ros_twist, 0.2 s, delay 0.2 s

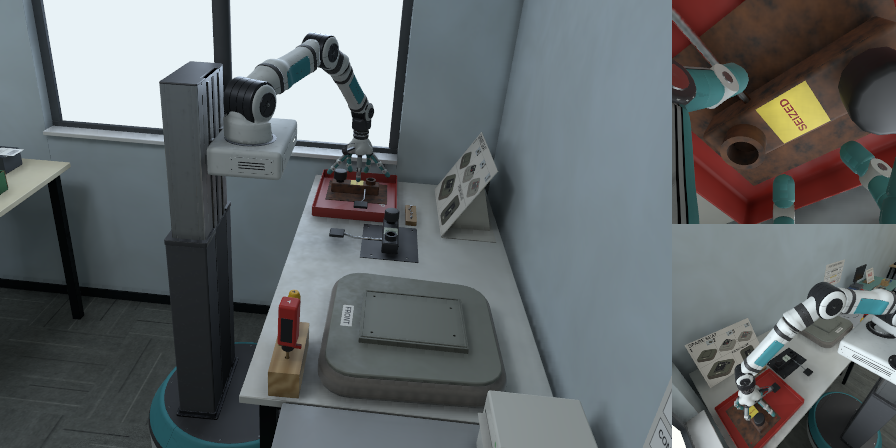R 362 591 91, 1 2 -100, -4 100 2, 86, tips 0 -50 147, 113 -37 129, 31 42 147, -30 41 147, -113 -36 129. Base. Camera 393 -1548 948, -4 89 -45, 100 8 5

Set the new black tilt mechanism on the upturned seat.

twist: {linear: {x: 0.097, y: -0.199, z: 0.076}, angular: {x: -0.01, y: 0.02, z: -1.12}}
gripper: {position: 0.085}
thumb: {thumb_x: 0.000, thumb_y: 0.000, thumb_z: 0.000}
index: {index_x: 0.000, index_y: 0.000, index_z: 0.000}
middle: {middle_x: 0.000, middle_y: 0.000, middle_z: 0.000}
ring: {ring_x: 0.000, ring_y: 0.000, ring_z: 0.000}
little: {little_x: 0.000, little_y: 0.000, little_z: 0.000}
cmd_vel: {linear: {x: 0.000, y: 0.000}, angular: {z: 0.00}}
